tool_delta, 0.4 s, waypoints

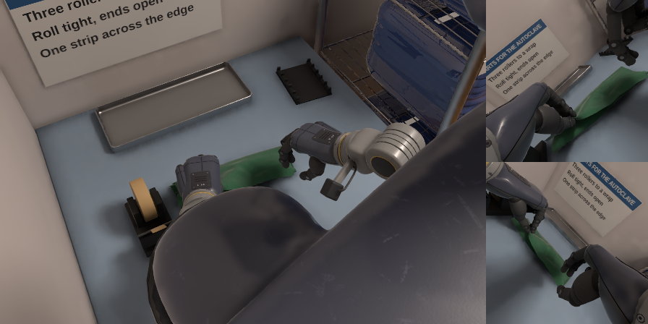R 78 729 566, -20 96 19, -69 -28 67, 24, tips 15 27 124, 24 66 125, 6 66 126, -10 40 66, -21 39 60. L -88 748 548, -6 89 46, 10 46 -88, 0, tips 15 -39 126, 24 -49 125, 6 -50 126, -10 -40 59, -21 -40 53. Base. Camera 1643, -3 78 62, 100 3 0

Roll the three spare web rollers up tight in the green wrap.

R500499500500500501499t500500500i500501500m500500500r500499499l500500500 L502498492493503505500t501483495i498506498m499508496r500499498l500499498 B499500500
